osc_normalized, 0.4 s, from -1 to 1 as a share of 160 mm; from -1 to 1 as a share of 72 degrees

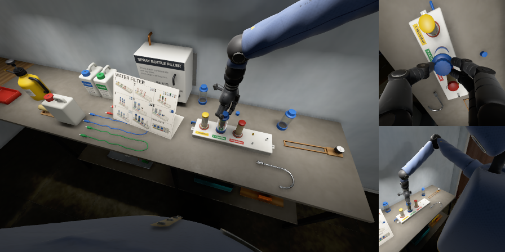R 724 2 184, 1 -1 -100, 91 -42 1, 33, tips 0 -26 175, 15 30 178, -15 30 178. Base. Camera 130 18 825, 58 17 -80, 28 -96 0

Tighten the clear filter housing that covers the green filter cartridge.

[0.009, 0.007, -0.002, 0.003, 0.004, -0.597, 0.75, 0.000, 0.000, 0.000, 0.000, 0.000, 0.000, 0.000, 0.000, 0.000, 0.000, 0.000, 0.000]
